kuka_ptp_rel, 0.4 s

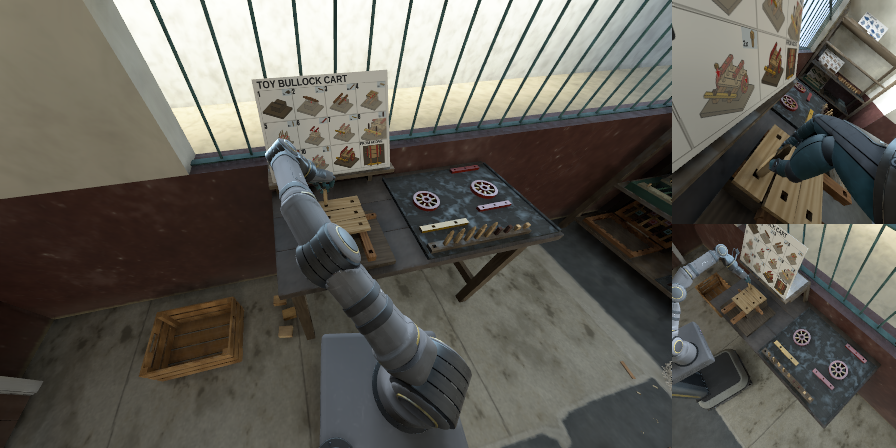R joints -51 56 -47 49 -3 82 104, 586 179 954, 20 1 -98, 20 -98 3, 0, tips 13 31 104, 13 51 105, 5 38 53. Torso joints 479. Base. Camera 18 158 1448, 65 -2 -76, -3 -100 0

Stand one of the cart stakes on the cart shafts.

PTP_REL {A1 0.04, A2 0.12, A3 0.05, A4 -0.16, A5 0.02, A6 0.07, A7 0.06}
GRIP(0.5)
